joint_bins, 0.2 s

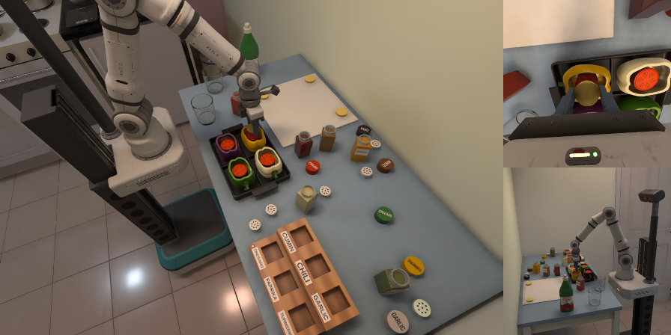R joints 24 15 124 0 41 -20, 437 -167 100, 0 0 -100, -6 -100 0, 46. Torso joints 605. Base. Camera 195 -772 787, 19 53 -83, 90 -43 -7

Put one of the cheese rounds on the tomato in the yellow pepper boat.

128 130 130 128 124 126 105 128 128 128 128
